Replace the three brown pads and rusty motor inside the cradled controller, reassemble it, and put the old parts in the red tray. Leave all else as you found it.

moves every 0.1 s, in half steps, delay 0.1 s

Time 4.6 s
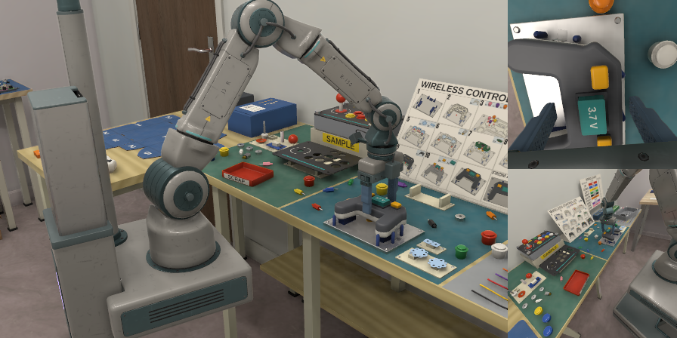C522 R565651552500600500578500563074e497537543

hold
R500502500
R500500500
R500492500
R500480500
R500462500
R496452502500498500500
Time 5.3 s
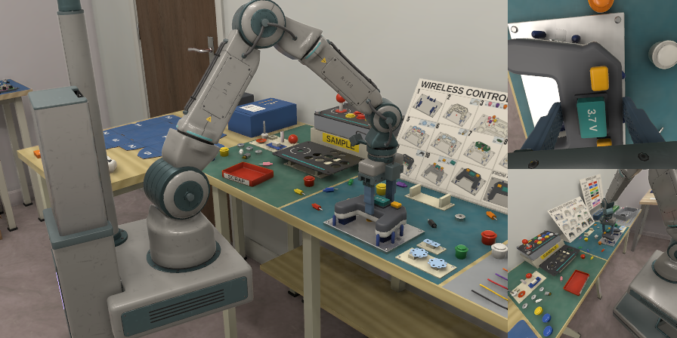C522 R565649552500600500578500563065e496536542

R485462511500486500500
R472474524500470500500
R455486538500452500500
R444494547500438500500
R436500553499432502500
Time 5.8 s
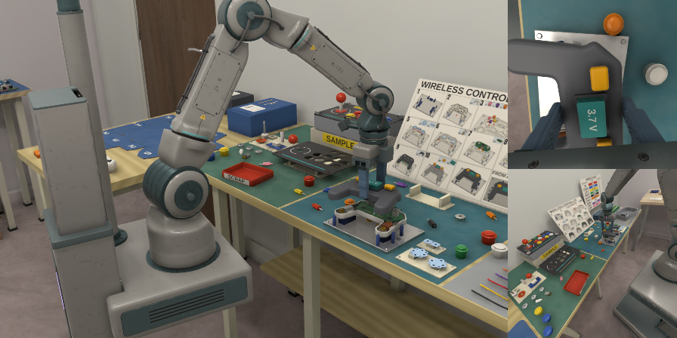C522 R558642558500600500558500581065e487531540

R435500555499430502500
R435500555500430500500
R435500552500430500500
R435498552500430500500
R435500555500430500500
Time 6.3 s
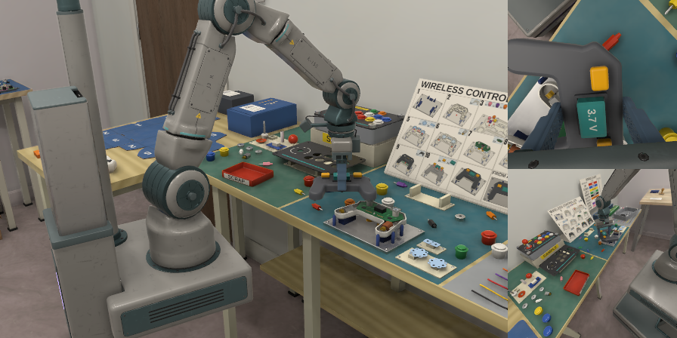C522 R541642572500600500497500600065e479528538

R435500555499430502500
R435500555500430503500
R436498553502430501500
R435498552500430500500
R435500555500430500500
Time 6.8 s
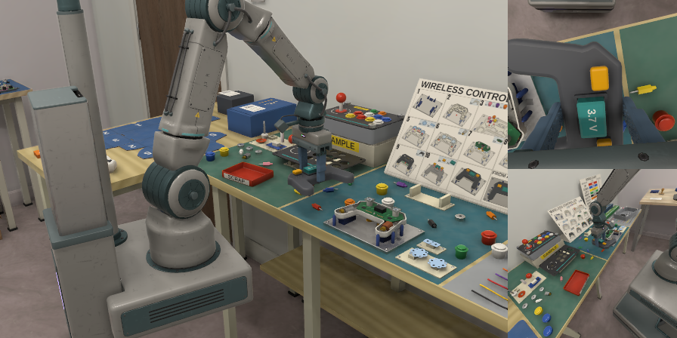C522 R524641586500600500437500578065e474526539

R435500555500430500500
R435500555500432500500
R436502553500432500500
R443512549500438500500
R454526539500448500500
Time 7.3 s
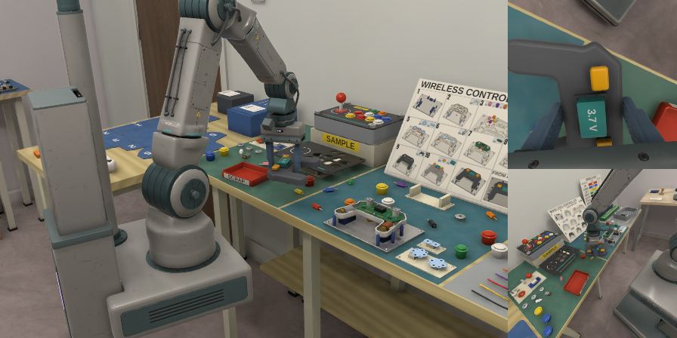C522 R506642601500600500403500525065e472527543

R467544527500464503500
R481556516500480503500
R492562506500492500500
R497560500
R500546500
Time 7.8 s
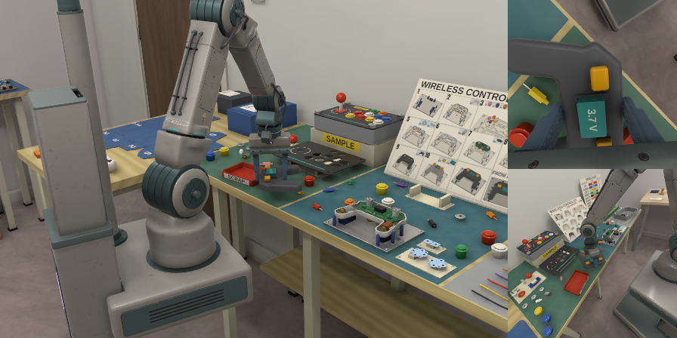C522 R500655606500600500400500502065e478532552

R501530498
R501514498
hold
hold
R500500500500500500500
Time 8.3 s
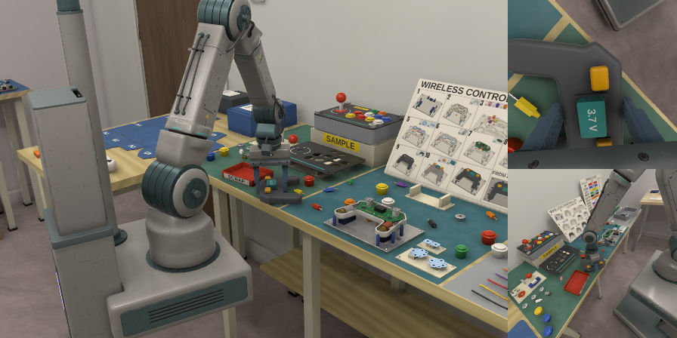C522 R500661606500600500400500502065e480533554

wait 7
R500500500500500500513
hold
hold
hold
R500494500
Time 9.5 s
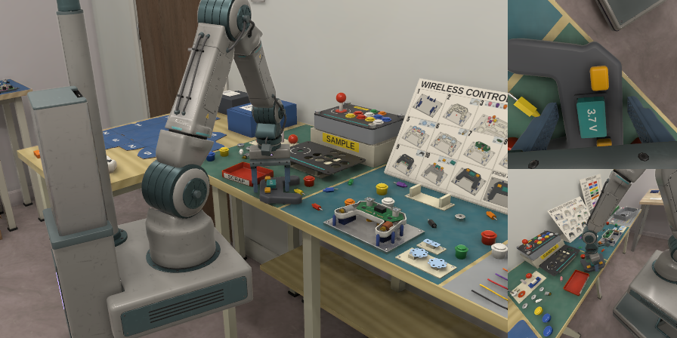C522 R500661606500600500400500502078e480533554

R500472500
R501450498
R506438492500506500500
R514440486500518500500
R533454473500536500500
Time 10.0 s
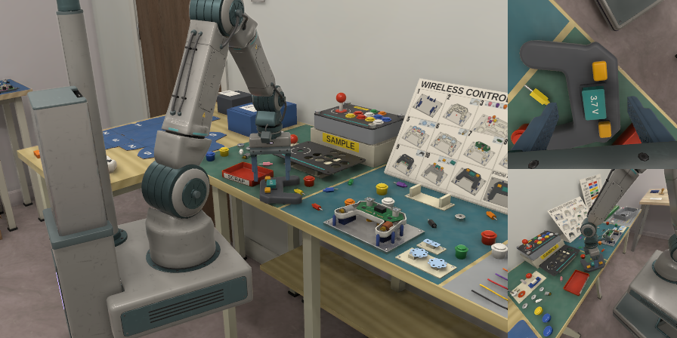C522 R502649604500600500400500508078e475529547

R551472459500552500460
R561488450500564500460
R564498447500570500460
R564500447500570500476
R567500446500570500500
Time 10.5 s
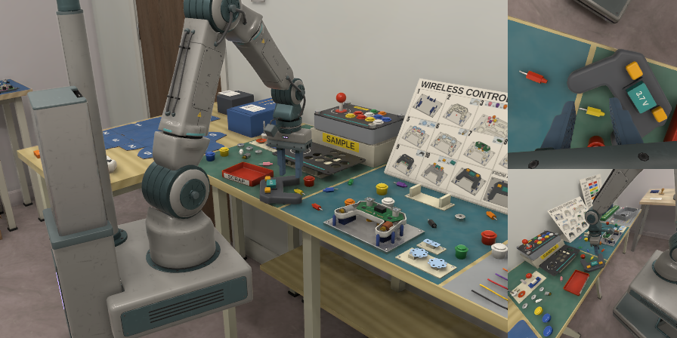C522 R517645592500600500420500560026e475527541

R567500446500570500500
R567500446500570500500
R565500445498570499500
R565500445498570499500
R567500446500570500500
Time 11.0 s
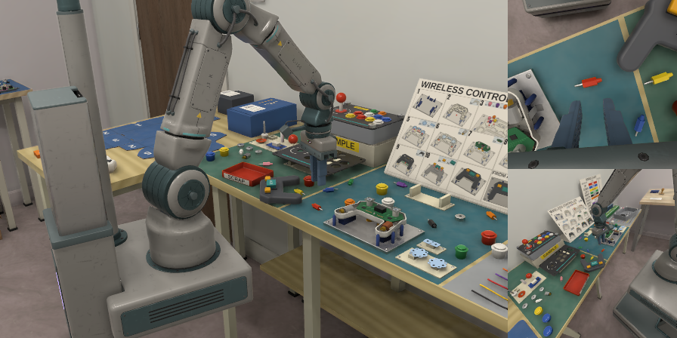C522 R534645578500600500473500596024e480528540

R567500446500570500500
R565500445500570500500
R564500447501570498500
R565500445500570497500
R565500445498570499500
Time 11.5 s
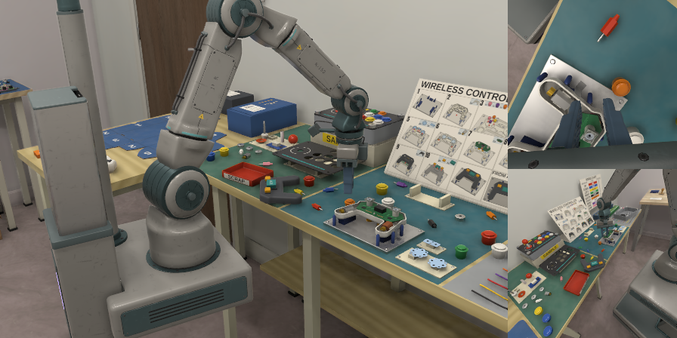C522 R552645564500600500537500593024e487531540

R564502449500568500500
R559504453500562500500
R544512464500548500500
R528518476500532500500
R515514489
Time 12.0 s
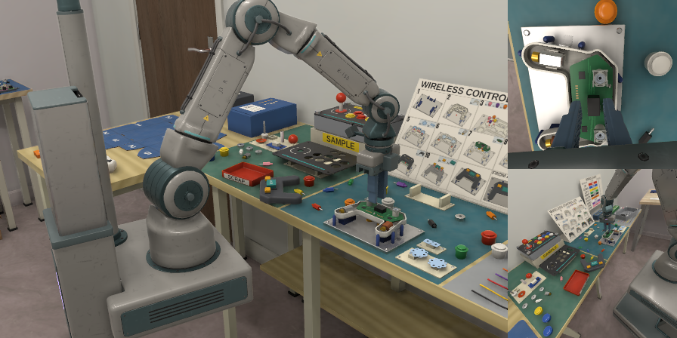C522 R565647553499600500577501564024e496536542

R504504495500504497500
R500500500
R500498500500500500500
R500500500
hold
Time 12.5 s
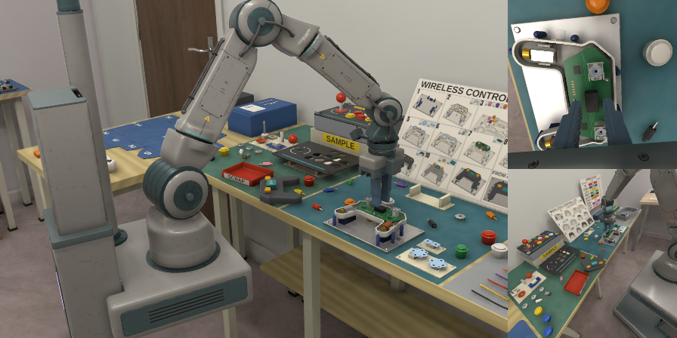C522 R566648552500600500578500563024e496537542

hold
R500502500
R500510500
R500518500
R500520500
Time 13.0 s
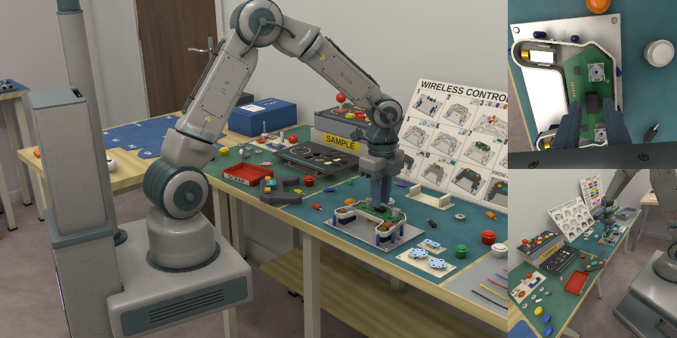C522 R566650552500600500578500563024e497537543

R500516500
hold
hold
R500500500500498500483
hold
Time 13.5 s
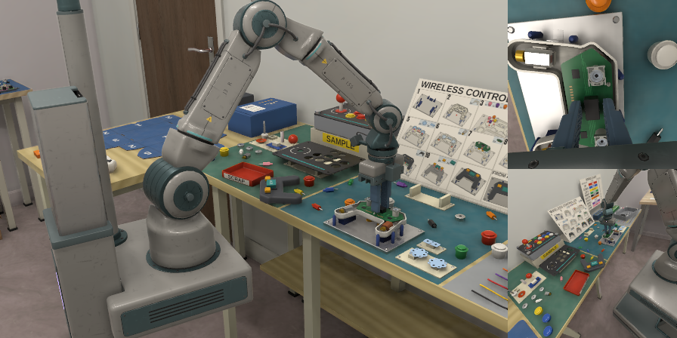C522 R566652552500600500578500563015e498538543

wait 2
R500498500
R500482500
R500466500
R500458500
R502458501
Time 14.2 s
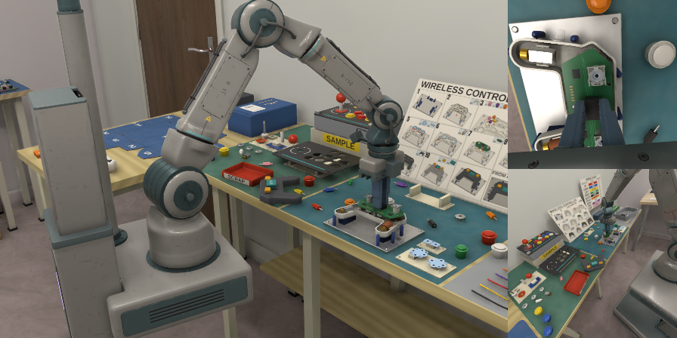C522 R566648552500600500577500563015e495536542

R508464506
R521470515
R539482531
R558490546
R573496559
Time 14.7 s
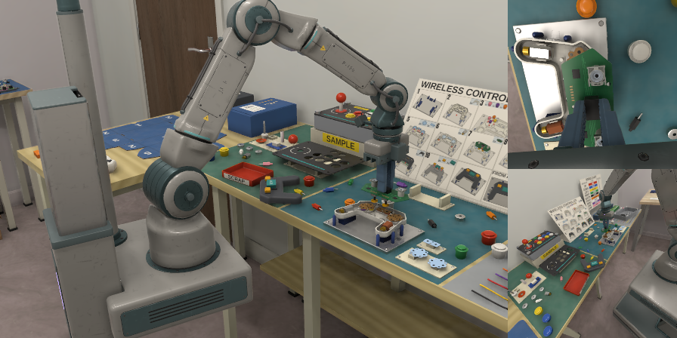C522 R572640557500600500577500563015e498538544

R585498567
R590500571
R590502571
R586504568500502497500
R582508564
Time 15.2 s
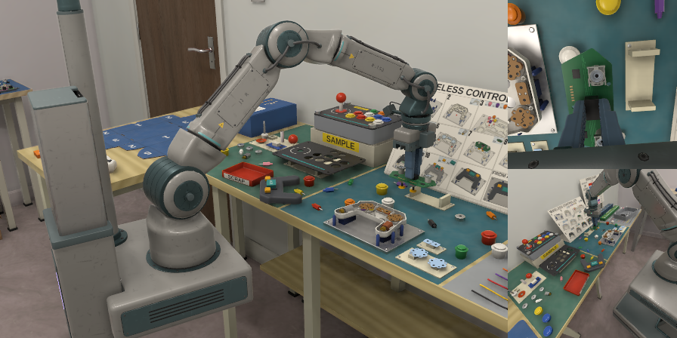C522 R594640575499600500577501563015e515557554

R562522550
R541538532
R520550514
R507556504
R500546500
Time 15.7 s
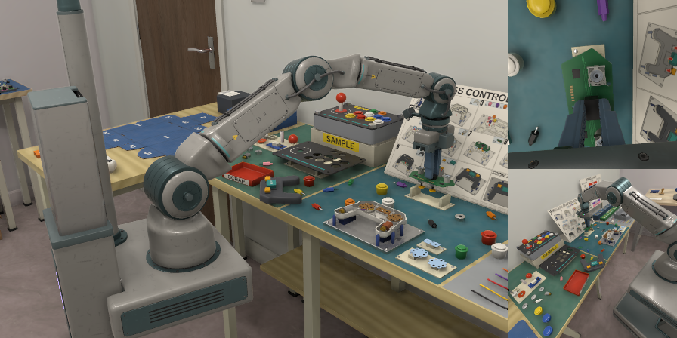C522 R606649584500600500578500563015e524573557

R498530499
R500514500
hold
hold
R500500500500500500510
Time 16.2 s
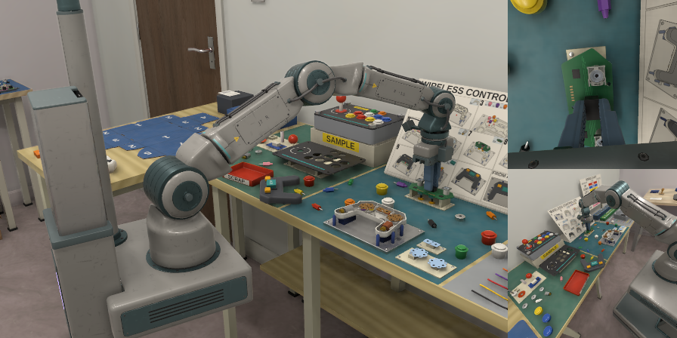C522 R606655584500600500578500563015e525574558

hold
hold
hold
R498496499
R497478497
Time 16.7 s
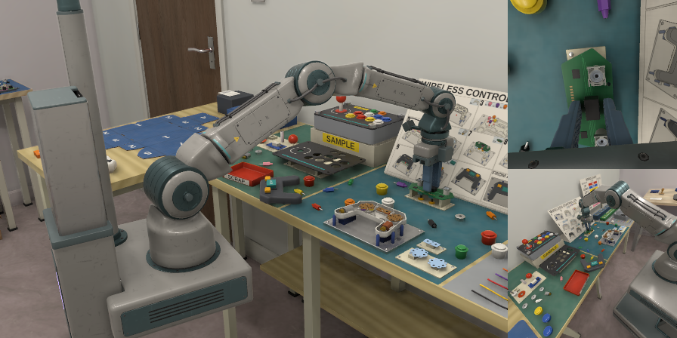C522 R606654584500600500578500563025e525574558

R494458492500498500500
R479460472500496500500
R463476451500494500518
R448490432500494500500
R438496421500492500500
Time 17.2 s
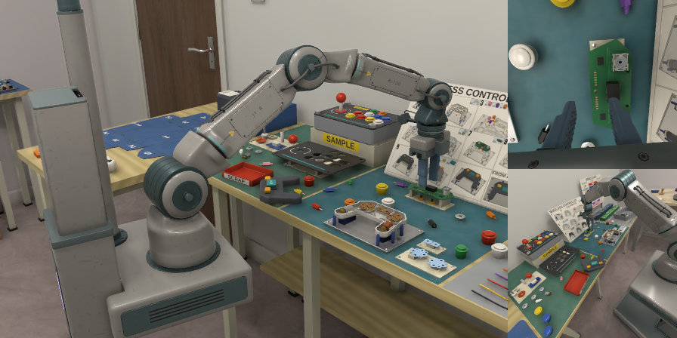C522 R599647575500600500575500566043e518560554

R435498416500492500500
R433498415499492502500
R432500416499492502500
R432500416499490502500
R435500416500490500500
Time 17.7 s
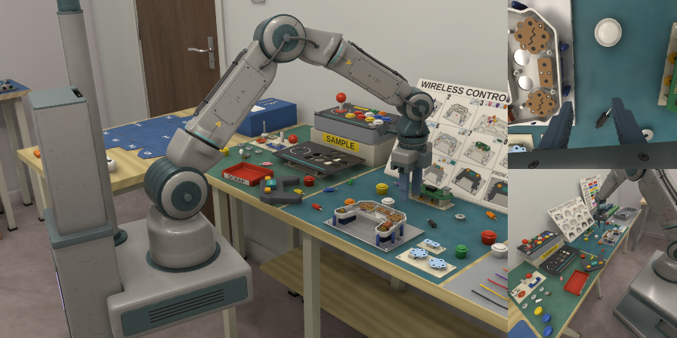C522 R581647553501600500570500572043e506543543

R436500417500492500500
R440502423499492502500
R446504433499492502500
R459510449
R472516465499498502500
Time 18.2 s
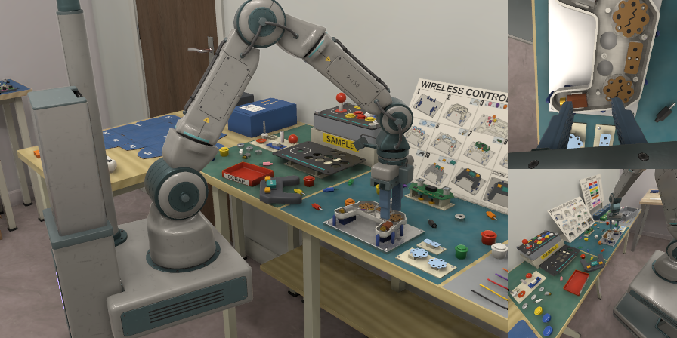C522 R567648534501600500565500576043e497535533

R487512484
R497506495
hold
hold
R500506500502500501500
R500514500
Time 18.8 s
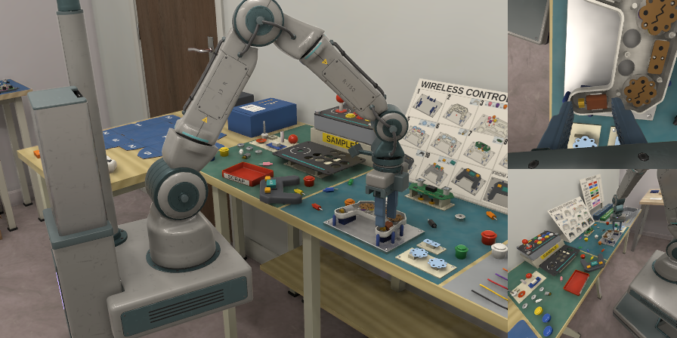C522 R565650532500600499564500577043e497535533

R501516498
R500512500
hold
R500502500
R500500500500500500477
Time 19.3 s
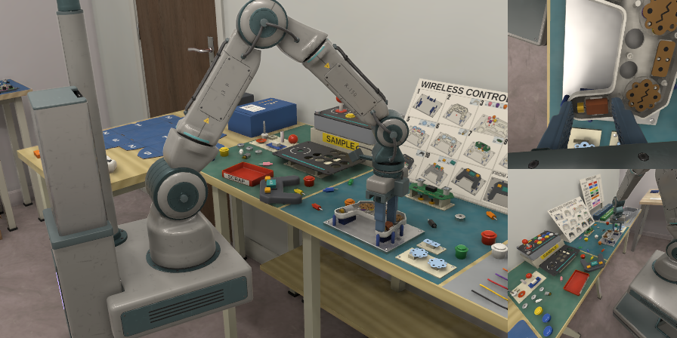C522 R565653532500600500564500577043e499536533

hold
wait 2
R500498500
R500486500
R500474500
R496466505501498498500
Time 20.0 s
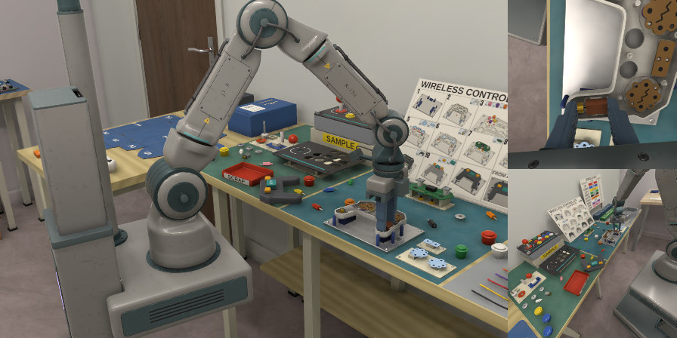C522 R565652532499600500564500577033e498535532

R491470511501496498500
R486484517500494500500
R481492526500492500500
R468496541500486500500
R455498556500482500500
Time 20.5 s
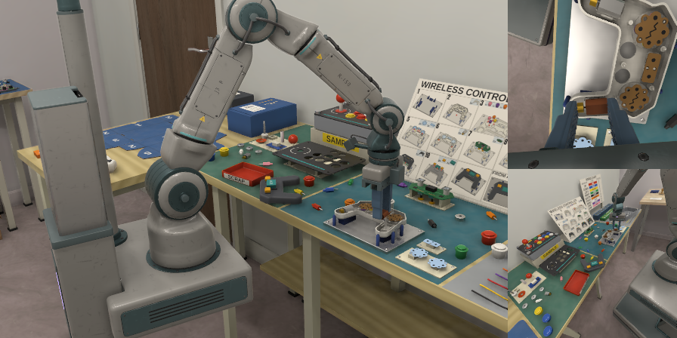C522 R561646536500600500560499580033e492532533

R441498573499476502500
R433500585500472500500
R431500588500472500500
R428500588502472501500
R429500587502470501500
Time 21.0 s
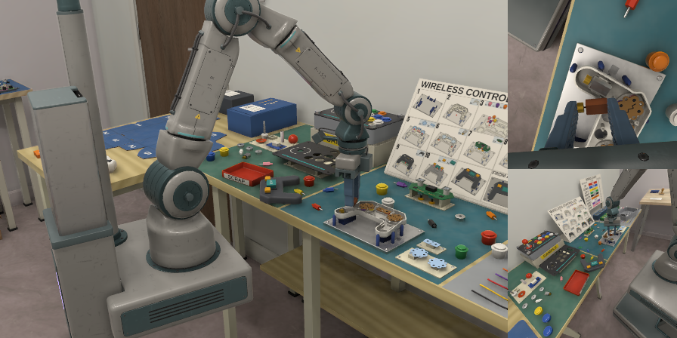C522 R545646557500600500540500592033e482528536

R431500588500470500500
R429500590500470500500
R429500590500472500500
R429498587502472501500
R431498588502470501500
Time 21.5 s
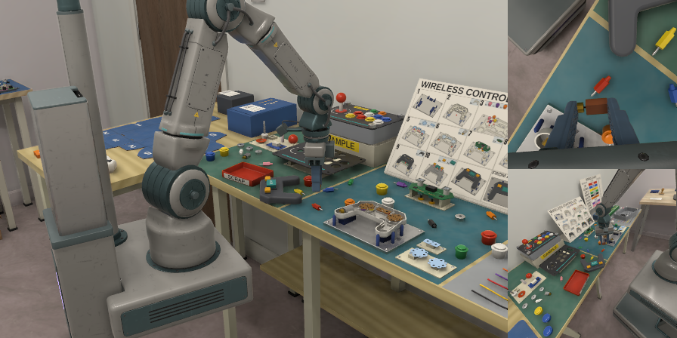C522 R526646580500600500514500599033e474527541

R431500588500470500500
R429500590500472500500
R428500588500472500500
R429500587502472501500
R429500587502470501500
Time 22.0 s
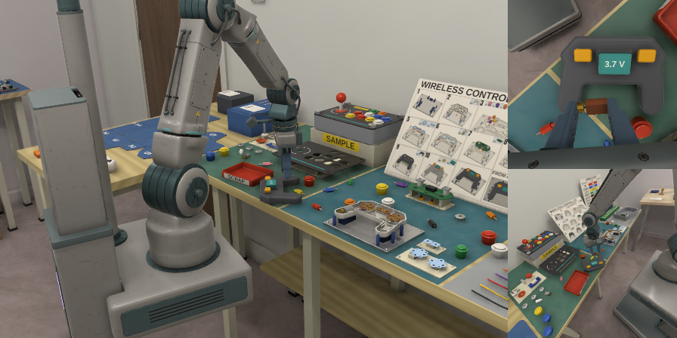C522 R507646603500600500487500599033e471529549

R431500588500470500500
R431500588500472500500
R431500588500472500500
R433500585502472501500
R436504579502474501500
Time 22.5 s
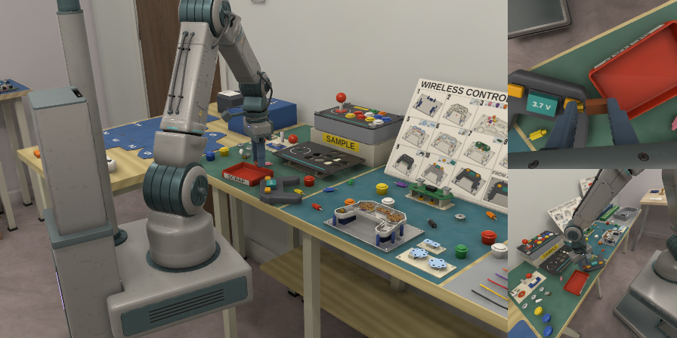C522 R488646626500600500462500592033e468534561

R448516564500478500500
R464530546500484500500
R481546526
R492554512502496501500
R499548502
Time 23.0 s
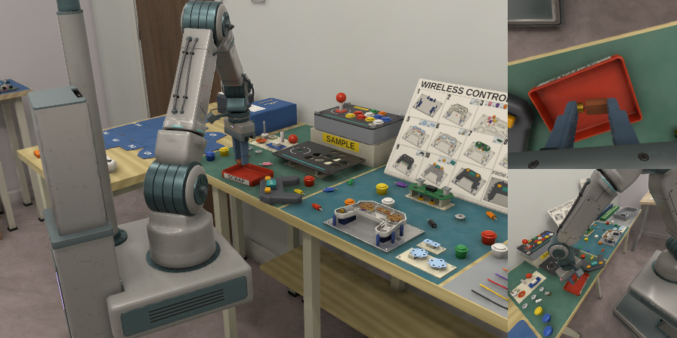C522 R478654639500600500449500586033e468541572

R501534498
R501516498
hold
hold
hold
R500500500501500498510
